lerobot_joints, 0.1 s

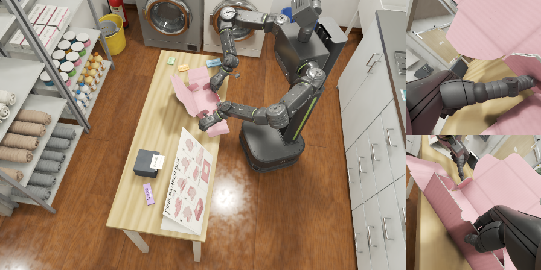R joints 88 38 -106 119 36 -60 79, 494 -50 45, 9 4 -100, 93 36 10, 0, tips 16 38 103, 18 47 105, 3 43 105, -10 39 101, -23 42 92. L joints 93 36 -121 94 21 -53 104, 646 181 28, 34 5 -94, -93 -9 -35, 22, tips 90 0 67, 17 -36 53, 5 -33 54, -8 -32 49, -18 -32 46. Torso joints 697. Base. Camera 887 1046 1448, -14 -50 -86, -96 27 1
{"right_j1.pos": 87.8, "right_j2.pos": 38.2, "right_j3.pos": -106.3, "right_j4.pos": 119.3, "right_j5.pos": 36.3, "right_j6.pos": -60.1, "right_j7.pos": 78.6, "right_grip.pos": 0, "right_thumb_x.pos": 16.1, "right_thumb_y.pos": 37.8, "right_thumb_z.pos": 103.1, "right_index_x.pos": 17.7, "right_index_y.pos": 47.2, "right_index_z.pos": 105.1, "right_middle_x.pos": 3.1, "right_middle_y.pos": 42.8, "right_middle_z.pos": 104.6, "right_ring_x.pos": -10.5, "right_ring_y.pos": 38.9, "right_ring_z.pos": 101.3, "right_little_x.pos": -23.2, "right_little_y.pos": 41.7, "right_little_z.pos": 92.1, "left_j1.pos": 92.9, "left_j2.pos": 36.4, "left_j3.pos": -121.5, "left_j4.pos": 94.3, "left_j5.pos": 20.8, "left_j6.pos": -53.5, "left_j7.pos": 103.9, "left_grip.pos": 27, "left_thumb_x.pos": 89.7, "left_thumb_y.pos": -0.3, "left_thumb_z.pos": 66.6, "left_index_x.pos": 17.0, "left_index_y.pos": -35.6, "left_index_z.pos": 53.2, "left_middle_x.pos": 4.6, "left_middle_y.pos": -33.5, "left_middle_z.pos": 54.0, "left_ring_x.pos": -8.4, "left_ring_y.pos": -31.8, "left_ring_z.pos": 49.2, "left_little_x.pos": -18.0, "left_little_y.pos": -31.7, "left_little_z.pos": 45.6, "t1.pos": 697.2, "forward.pos": 0.0, "left.pos": 0.0, "turn_left.pos": 0.0}

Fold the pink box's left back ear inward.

{"right_j1.pos": 87.1, "right_j2.pos": 37.6, "right_j3.pos": -106.6, "right_j4.pos": 118.4, "right_j5.pos": 36.0, "right_j6.pos": -59.9, "right_j7.pos": 78.9, "right_grip.pos": 0, "right_thumb_x.pos": 21.9, "right_thumb_y.pos": 78.7, "right_thumb_z.pos": 68.5, "right_index_x.pos": 15.5, "right_index_y.pos": 21.0, "right_index_z.pos": 90.0, "right_middle_x.pos": 4.4, "right_middle_y.pos": 30.6, "right_middle_z.pos": 97.8, "right_ring_x.pos": -9.3, "right_ring_y.pos": 34.2, "right_ring_z.pos": 98.8, "right_little_x.pos": -23.2, "right_little_y.pos": 41.6, "right_little_z.pos": 92.1, "left_j1.pos": 91.7, "left_j2.pos": 25.4, "left_j3.pos": -120.6, "left_j4.pos": 89.1, "left_j5.pos": 27.3, "left_j6.pos": -67.4, "left_j7.pos": 105.7, "left_grip.pos": 19, "left_thumb_x.pos": 92.7, "left_thumb_y.pos": -7.5, "left_thumb_z.pos": 64.2, "left_index_x.pos": 16.9, "left_index_y.pos": -35.1, "left_index_z.pos": 53.8, "left_middle_x.pos": 4.6, "left_middle_y.pos": -32.8, "left_middle_z.pos": 54.4, "left_ring_x.pos": -8.4, "left_ring_y.pos": -31.2, "left_ring_z.pos": 49.4, "left_little_x.pos": -17.5, "left_little_y.pos": -31.2, "left_little_z.pos": 46.1, "t1.pos": 696.0, "forward.pos": 0.0, "left.pos": 0.0, "turn_left.pos": 0.0}
